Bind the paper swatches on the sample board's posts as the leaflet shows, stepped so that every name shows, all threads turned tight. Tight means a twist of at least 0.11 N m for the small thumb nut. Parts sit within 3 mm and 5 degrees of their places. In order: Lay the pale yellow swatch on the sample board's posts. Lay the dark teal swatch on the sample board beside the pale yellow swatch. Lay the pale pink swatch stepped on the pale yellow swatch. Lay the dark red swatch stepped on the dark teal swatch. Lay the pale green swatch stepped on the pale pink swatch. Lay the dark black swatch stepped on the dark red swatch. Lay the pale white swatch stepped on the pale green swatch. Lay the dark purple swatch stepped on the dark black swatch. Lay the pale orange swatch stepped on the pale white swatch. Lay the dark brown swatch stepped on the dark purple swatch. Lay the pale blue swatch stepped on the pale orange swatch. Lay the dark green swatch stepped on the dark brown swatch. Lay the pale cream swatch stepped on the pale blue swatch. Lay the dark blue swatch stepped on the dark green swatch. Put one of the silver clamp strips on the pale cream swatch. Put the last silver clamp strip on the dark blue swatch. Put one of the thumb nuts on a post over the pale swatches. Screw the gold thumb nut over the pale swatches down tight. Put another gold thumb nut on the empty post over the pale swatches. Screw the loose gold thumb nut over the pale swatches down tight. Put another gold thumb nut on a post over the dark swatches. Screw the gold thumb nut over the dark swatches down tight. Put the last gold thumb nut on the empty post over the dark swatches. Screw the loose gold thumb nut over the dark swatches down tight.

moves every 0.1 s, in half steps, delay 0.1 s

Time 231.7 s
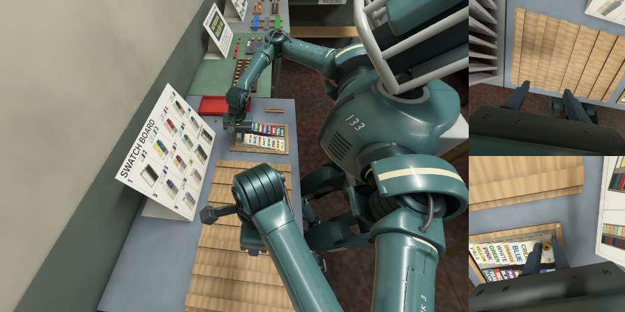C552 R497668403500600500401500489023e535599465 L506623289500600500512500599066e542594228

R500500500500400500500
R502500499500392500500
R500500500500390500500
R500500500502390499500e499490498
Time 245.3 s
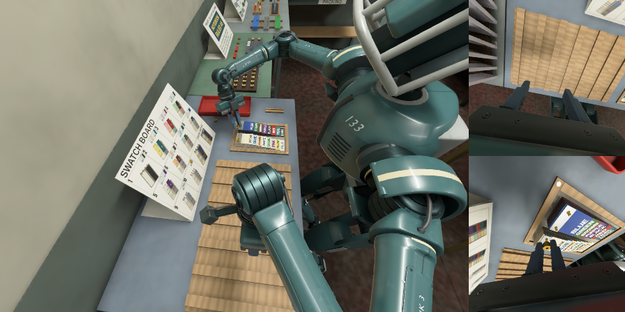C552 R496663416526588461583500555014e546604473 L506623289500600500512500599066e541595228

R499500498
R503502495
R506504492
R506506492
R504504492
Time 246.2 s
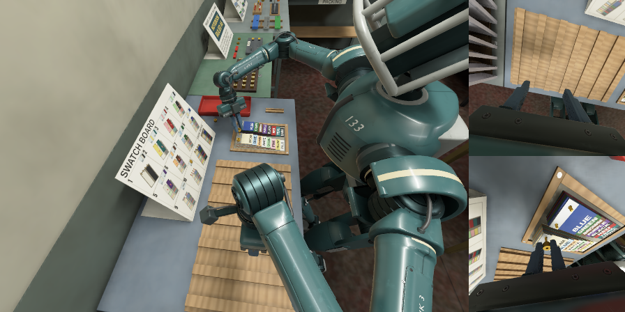C552 R498664413526589461583500555014e545604473 L506623289500600500512500599066e541595228

R503508495
R501510497
R500510500
R500510500
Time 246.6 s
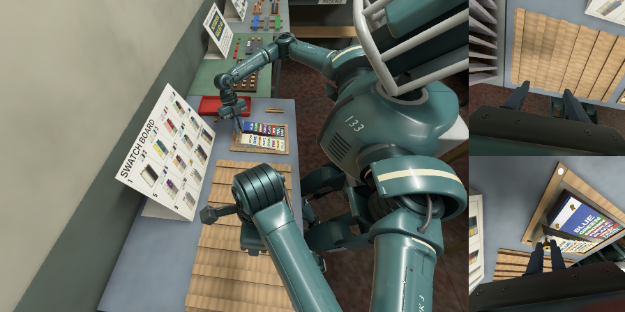C552 R498667412526588461583500555014e545605473 L506623289500600500512500599066e541595228

R500510500
R500508500
hold
hold
R500500500
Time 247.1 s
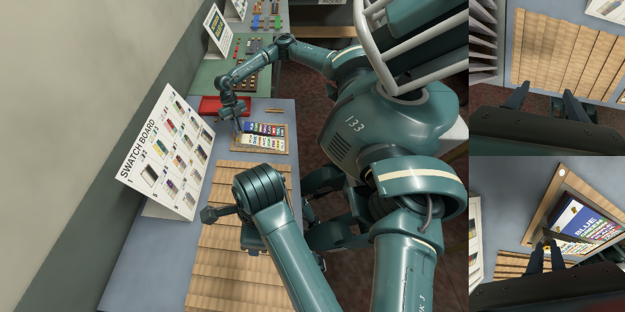C552 R498668412526588461583500555014e545606473 L506623289500600500512500599066e541595228

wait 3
R500500500500500500510
R500500500500500500509
hold
hold
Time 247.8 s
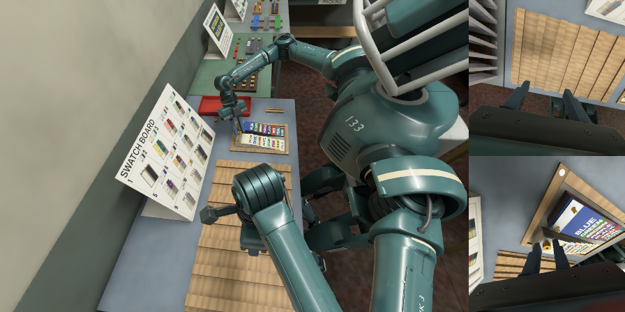C552 R498668412526588461583500555023e545606473 L506623289500600500512500599066e541595228

R500502500503484503500
R500504500513446513500
R500504500520414521500
R500502500519402525500
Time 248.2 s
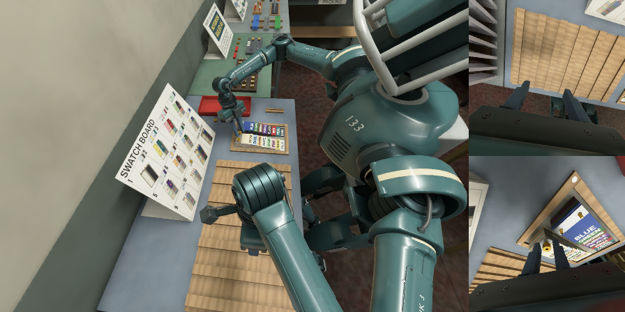C552 R498668412529593479557500582023e540605469 L506623289500600500512500599066e541595228

R499500503514400529500e480482484
R499502503506400532500
R498502501500402532500
R498502501496402531500
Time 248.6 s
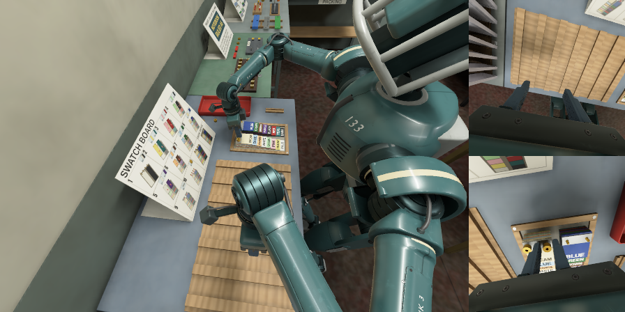C552 R498669412512599501485500599023e538602468 L506623289500600500512500599066e541595228

R498500501492416526486
R498500501494456513500
R500500500499488503500
hold
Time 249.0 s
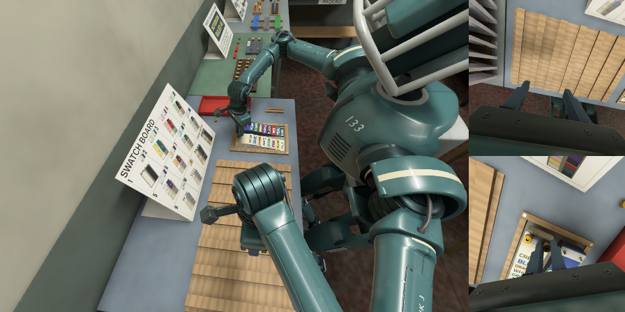C552 R498669412500600500448500585014e542603471 L506623289500600500512500599066e541595228

R498500501500518500500
R498500501500564500500e497496497
R498500501500604500500
R500500500501618502500
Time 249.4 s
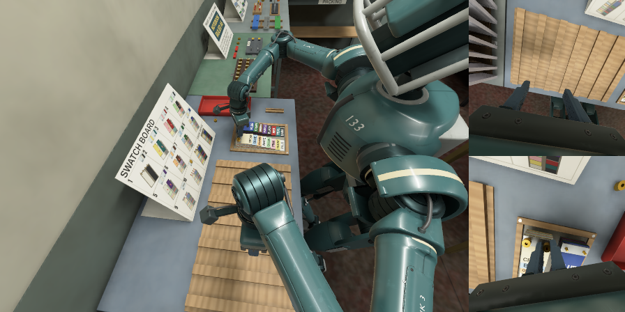C552 R498669412500600500489500599014e542602471 L506623289500600500512500599066e541594228

R500500500501618502500
R500500500498618501500e500500500
R500500500498618501500
R500500500498618501500
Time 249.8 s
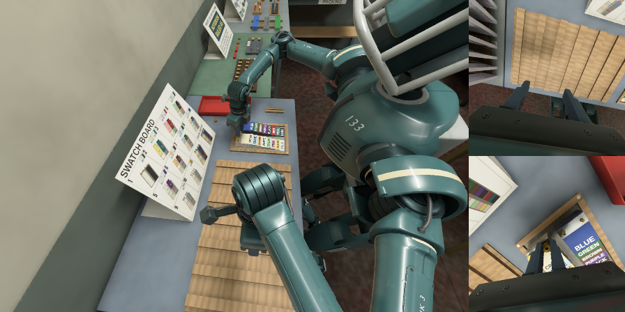C552 R498669412500600500571500570014e542603471 L506623289500600500512500599066e541595228

R500500500498618501500
R499500498500618500500
R499500498500618500500e501498502
R499500498499618503500
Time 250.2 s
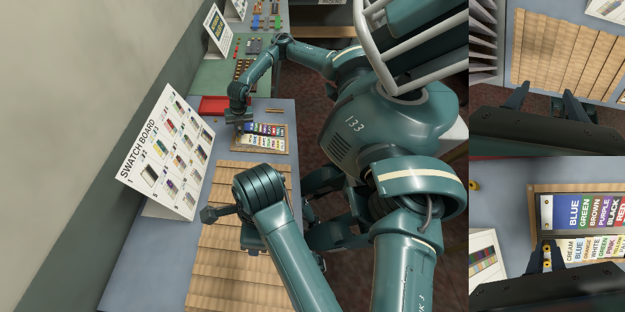C552 R498669412501600500599499488014e542604471 L506623289500600500512500599066e541595228

R500500500501618502500
R500500500500618500500
R500500500498618501500
R498500501499618503500
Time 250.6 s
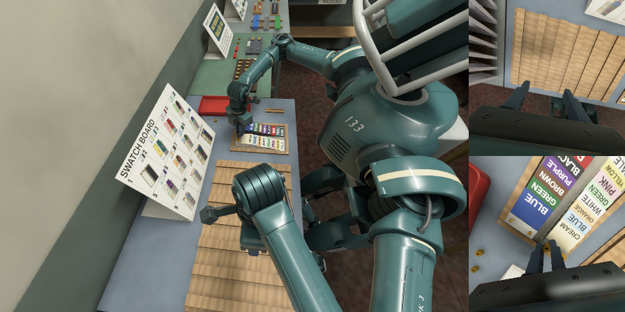C552 R498669412500600500542500409014e543606471 L506623289500600500512500599066e541595228

R498500501500618500500e500500500
R498500501500618500500
R498500501500618500500
R498500501500618500500
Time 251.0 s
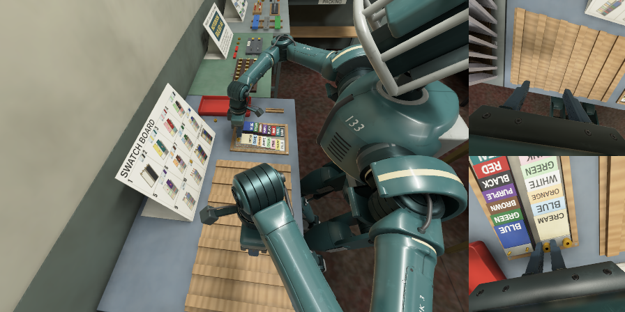C552 R498669412501600500466500406014e543607471 L506623289500600500512500599066e541595228

R498500501501618502500
R498500501501618502500e500502500
R498500501500618500500
R498500501498618501500
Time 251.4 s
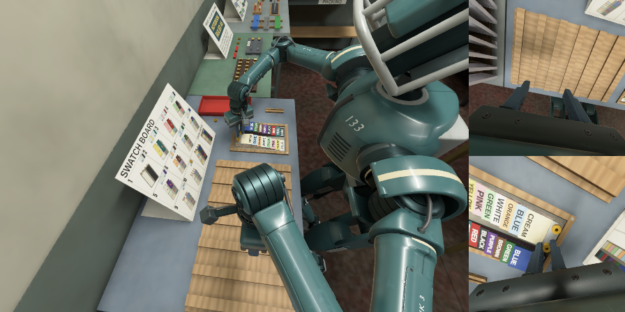C552 R498669412500600500405500468014e543608471 L506623289500600500512500599066e541595228

R500500500498600501500
R500500500500554500500
hold
hold
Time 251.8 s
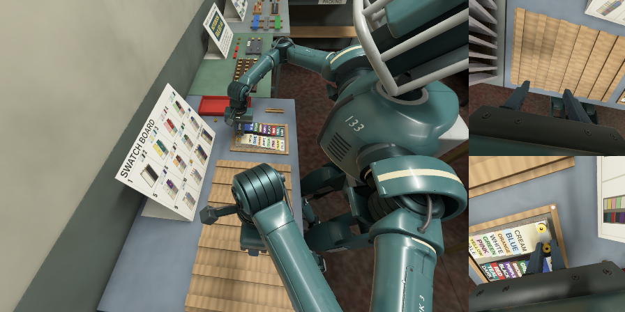C552 R498669412500600500401500514014e543609471 L506623289500600500512500599066e541595228

R500500500500500500510
R500500500500500500509
hold
hold
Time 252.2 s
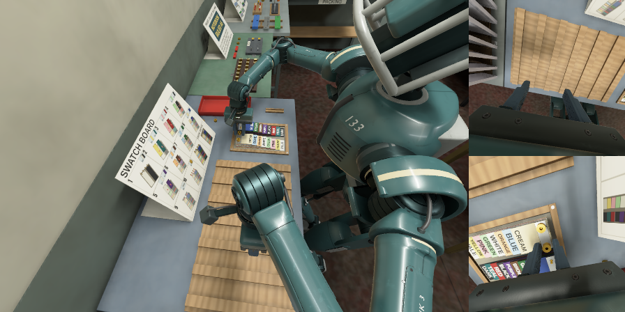C552 R498669412500600500401500515023e543609471 L506623289500600500512500599066e541595228

R500500500500496500500
R500500500500460500500e498488501
R500500500500412500500
R501500502500388500500
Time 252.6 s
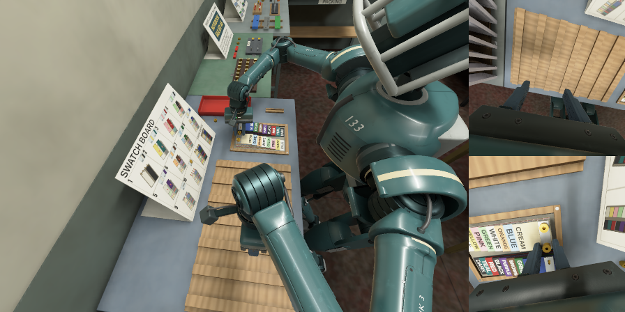C552 R498669412500600500402500482023e543607471 L506623289500600500512500599066e541595228

R501500502500382500500
R500500500502382499500
R500500500502382499500
R500500500500382500500
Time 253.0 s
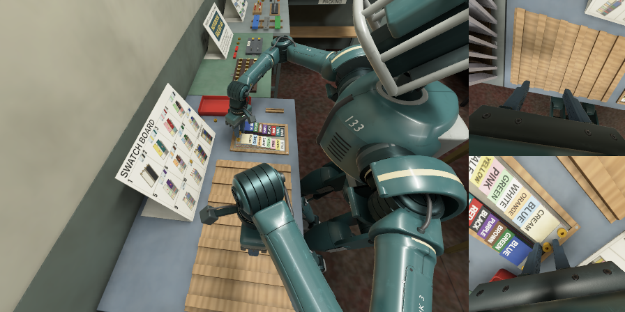C552 R498669412501600500453500412023e543607471 L506623289500600500512500599066e541595228

R500500500500382500500e501492502
R500500500500382500500
R499498498500382500500
R500500500500382500500
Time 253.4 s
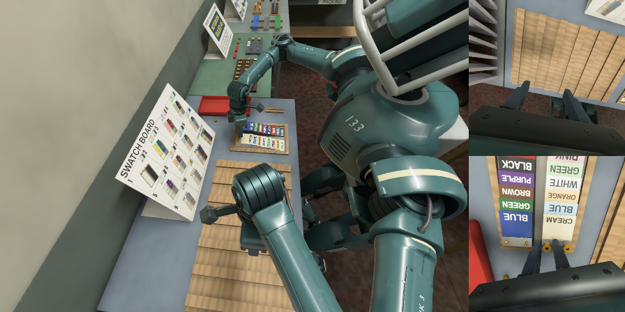C552 R498669412500600500540500408023e543606471 L506623289500600500512500599066e541595228

R500500500500382500500e497488499
R500500500500382500500
R500500500500382500500
R500500500502382499500
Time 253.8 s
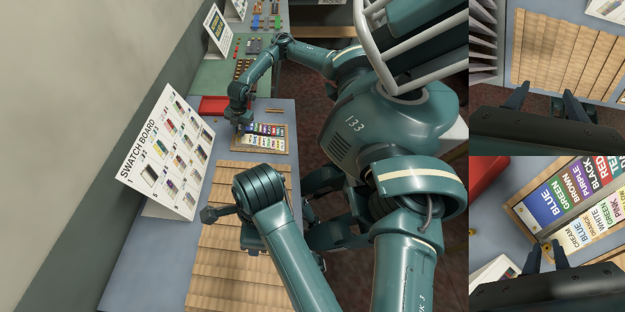C552 R498669412500600500597500475023e542604471 L506623289500600500512500599066e541595228

R500500500502382499500
R500500500500382500500
R500500500500382500500
R500500500500384500500e501490502
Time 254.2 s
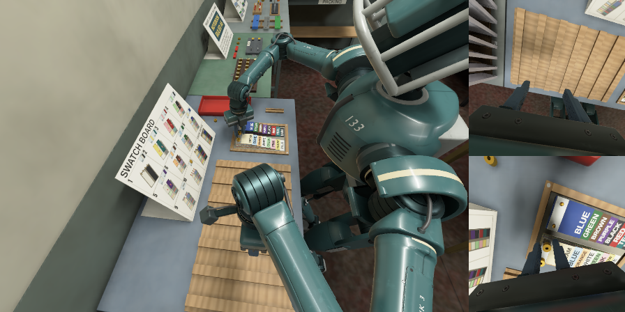C552 R498669412500600500580500560023e542604471 L506623289500600500512500599066e541595228

R500500500500382500500
R498500501502382499500
R500500500502382499500
R500500500502382499500
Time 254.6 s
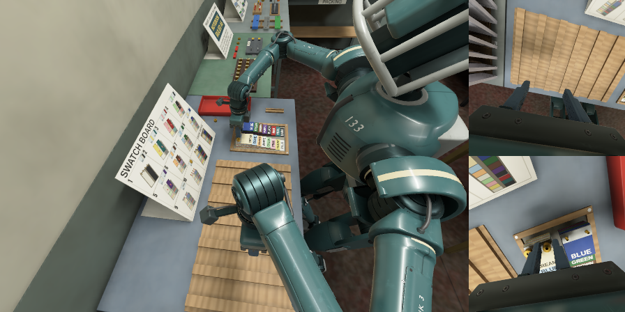C552 R498669412500600500503500600023e542603471 L506623289500600500512500599066e541595228

R500500500502386499486e501492502
R500500500500422500500
R500500500500470500500
hold
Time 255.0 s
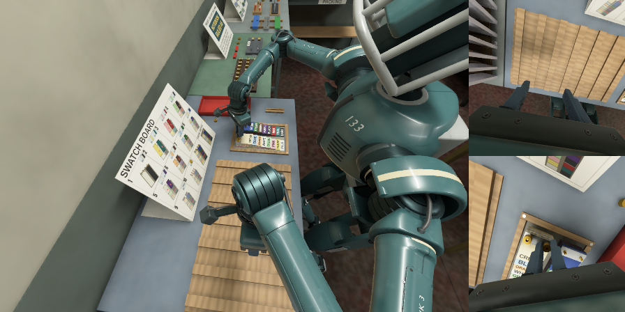C552 R498669412499600500448500585014e542602471 L506623289500600500512500599066e541595228

R500500500500504500500
R500500500500540500500
R500500500500588500500
R500500500500612500500
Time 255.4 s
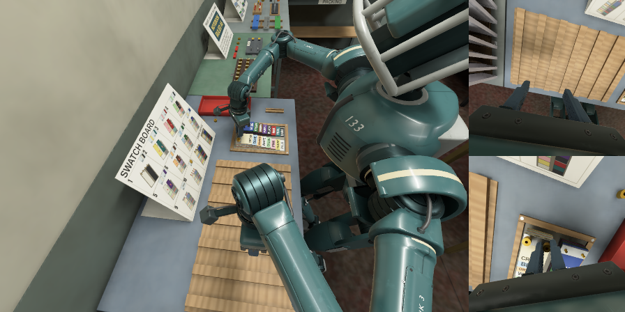C552 R498669412500600500489500599014e542603471 L506623289500600500512500599066e541595228

R500500500498618501500e500498500
R500500500498618501500
R500500500498618501500
R500500500498618501500
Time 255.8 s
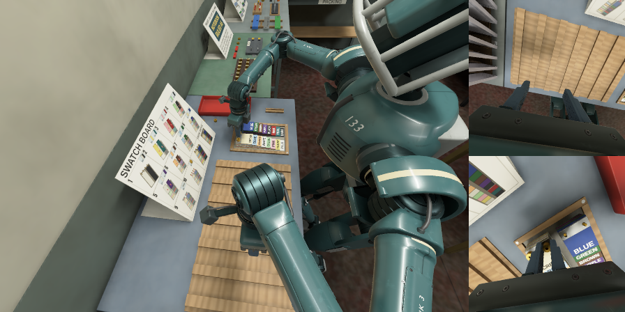C552 R498669412500600500571500570014e542603471 L506623289500600500512500599066e541595228

R500500500500618500500
R500500500500618500500
R500500500498618501500e499502498
R500500500498618501500
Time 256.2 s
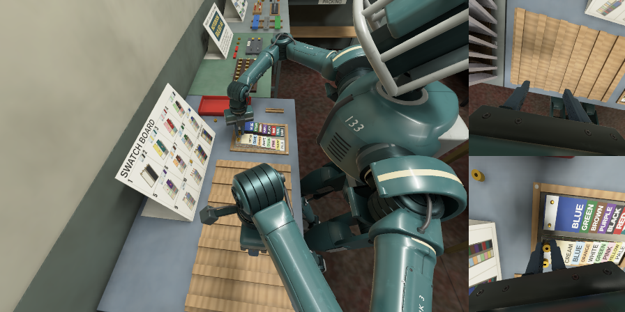C552 R498669412501600500600499499014e542604471 L506623289500600500512500599066e541595228

R500500500501618502500
R500498500500618500500
R500498500498618501500e499502498
R500498500499618503500
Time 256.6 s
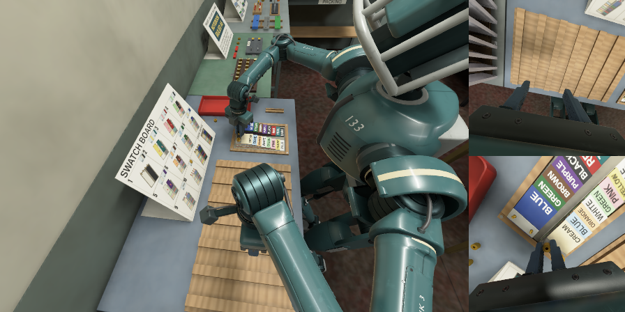C552 R498669412500600500552500415014e543605471 L506623289500600500512500599066e541595228

R500498500501618502500
R500498500500618500500
R498498501500618500500e500502500
R498498501498618501500
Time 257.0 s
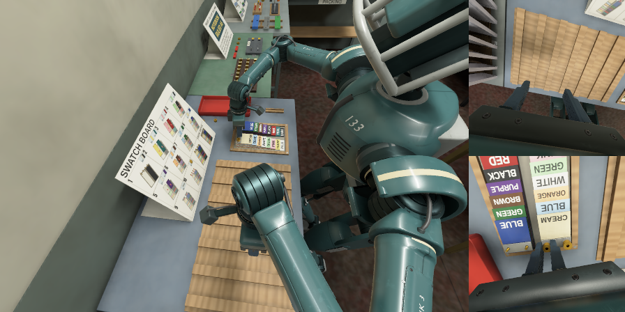C552 R498669412500600500476500403014e543607471 L506623289500600500512500599066e541595228

R498498501498618501500
R498498501500618500500e501498502
R498498501500618500500
R500498500500618500500
